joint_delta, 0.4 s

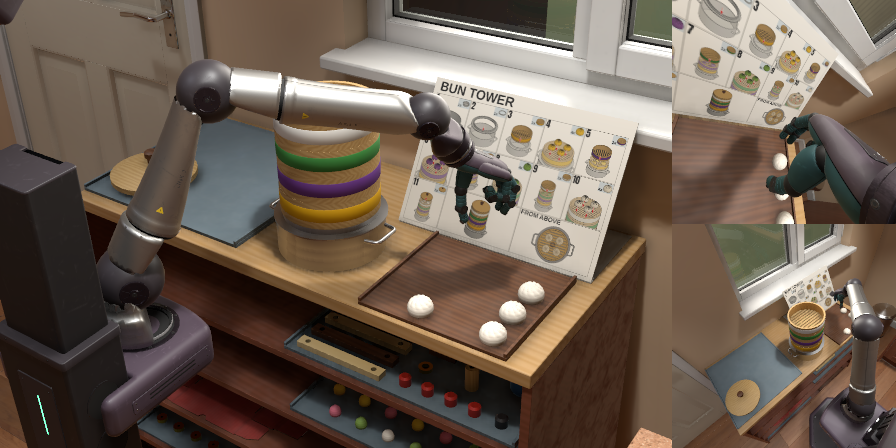R joints 36 29 -14 73 20 43 -28, 517 -418 164, -4 -6 -100, 87 -50 0, 60, tips 15 9 125, 24 84 125, 6 84 125, -10 40 66, -22 39 60. Torso joints 500. Base. Camera -808 -1115 1045, 68 52 -52, 59 -81 -5

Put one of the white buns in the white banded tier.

R610645564401563470364499t500500499i500500500m500500500r500500500l500500500 B500500500
